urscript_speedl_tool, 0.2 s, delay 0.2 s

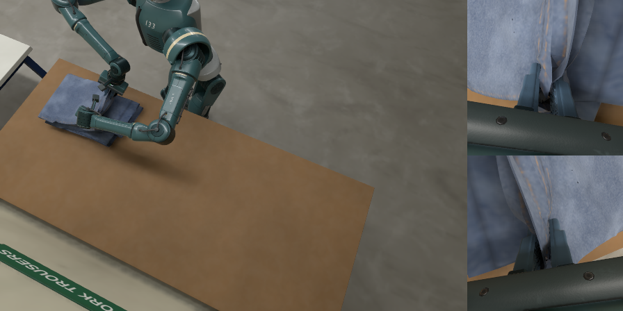R -584 1045 650, -58 80 -15, -80 -52 32, 12. L -627 1047 544, -33 81 49, 79 52 -32, 13. Base. Camera 1181, 0 95 32, 100 0 0

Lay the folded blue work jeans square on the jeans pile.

speedl(in_tool([-0.002, -0.018, 0.010, 0.00, 0.00, 0.00]), a=5) # right
rq_move(241) # right
speedl(in_tool([-0.005, 0.020, 0.007, 0.00, 0.00, 0.00]), a=5) # left
rq_move(240) # left
set_base([0.000, 0.000, 0.00])
